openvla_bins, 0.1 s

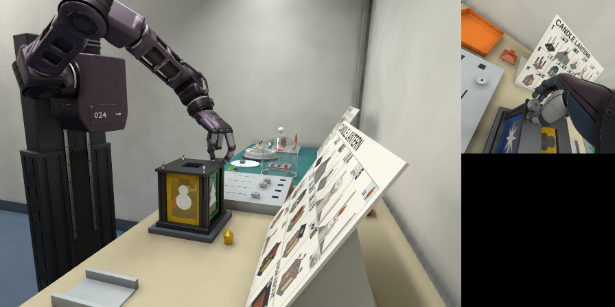R -27 8 722, -2 98 18, 80 13 -59, 27, tips 12 19 105, 21 58 105, 5 59 105, -8 35 48, -18 35 43. Base. Camera 287, 2 -98 -20

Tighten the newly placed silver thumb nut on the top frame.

128 128 128 129 89 121 88 128 128 128 128 128 128 128 128 128 128 128 128 128 127 129 128 128 128
